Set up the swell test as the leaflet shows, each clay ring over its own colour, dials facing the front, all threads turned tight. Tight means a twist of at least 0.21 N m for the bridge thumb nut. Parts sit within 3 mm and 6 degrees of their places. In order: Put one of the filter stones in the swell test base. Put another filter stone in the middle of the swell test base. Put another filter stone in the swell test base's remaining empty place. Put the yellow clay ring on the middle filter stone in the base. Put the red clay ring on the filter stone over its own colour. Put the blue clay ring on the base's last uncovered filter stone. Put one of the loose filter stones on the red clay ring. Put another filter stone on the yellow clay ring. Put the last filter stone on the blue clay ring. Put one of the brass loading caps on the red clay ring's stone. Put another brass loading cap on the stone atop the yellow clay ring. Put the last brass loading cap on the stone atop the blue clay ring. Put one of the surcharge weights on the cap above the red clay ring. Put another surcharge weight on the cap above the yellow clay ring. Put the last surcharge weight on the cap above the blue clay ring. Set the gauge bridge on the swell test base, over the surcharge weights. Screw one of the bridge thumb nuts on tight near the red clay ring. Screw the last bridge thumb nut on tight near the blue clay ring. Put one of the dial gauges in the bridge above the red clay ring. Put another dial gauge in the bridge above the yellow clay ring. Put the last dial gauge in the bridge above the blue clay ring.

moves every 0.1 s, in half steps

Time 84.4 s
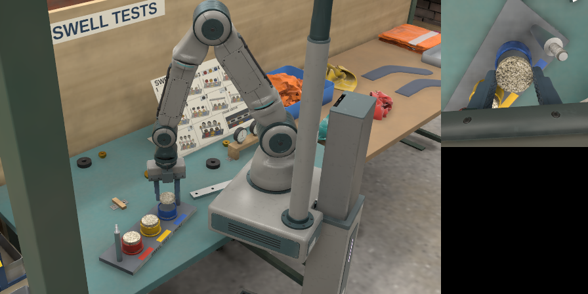C532 R465760598500600500598500519047e497620598

R498532500
R500528500
R500518500
R500512500500500500512
hold
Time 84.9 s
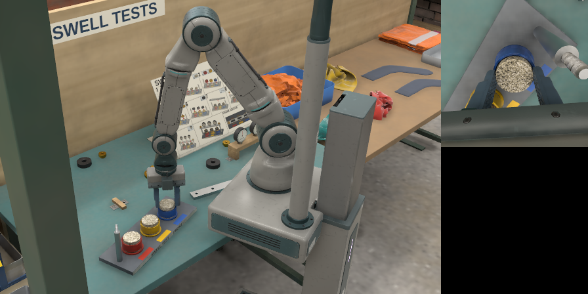C532 R464767598500600500598500519059e490624598

hold
hold
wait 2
R496472500500498500500
R484446501500492500495
R448436503500474500500
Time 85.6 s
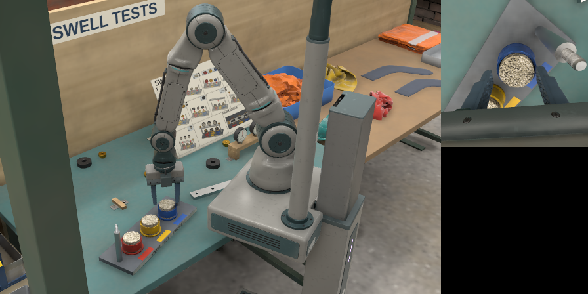C532 R463762598500600500598500521054e495621598

R412448506500456500496
R382470508500442500500
R374488507500438500495
R374502507500436500500
R372510505500436500495
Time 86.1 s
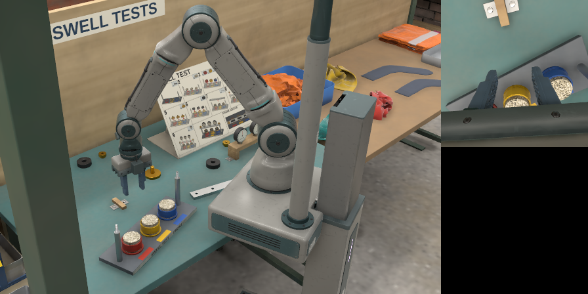C532 R439755599500600500581500558045e488626604

R372514507500436500500
R372514507500436500496
R372514507500436502500
R374518505500436502495
R376524507500438502500
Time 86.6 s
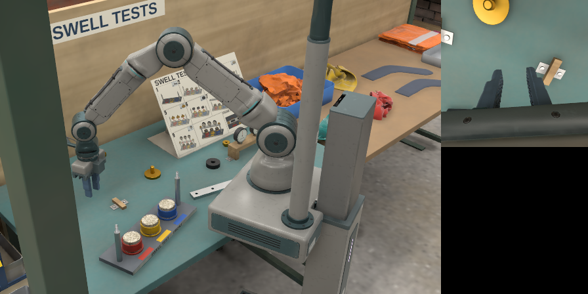C532 R404759601500600501532499595031e471644610

R384532506500444502500
R412540506498456502500
R444544503500472502500
R474530500500486502500
hold
